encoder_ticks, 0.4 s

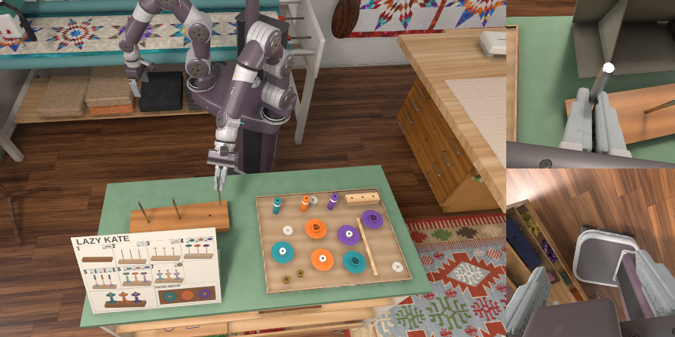R joints 58 -8 32 118 0 38 10, 204 -418 1031, 0 0 -100, -93 -38 0, 94. L joints -7 8 16 122 -110 20 -49, 504 202 1085, 66 23 -71, 33 -94 0, 7. Torso joints 735. Base. Camera 993 588 2021, -53 -28 -80, -50 87 2
2705,1961,2412,3387,2045,2478,2165,94,1965,2134,2231,3435,793,2271,1492,7,735,0,0,2048

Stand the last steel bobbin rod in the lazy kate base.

2706,1960,2411,3387,2045,2480,2164,94,1926,2224,2274,3380,566,2297,1716,0,735,0,0,2048
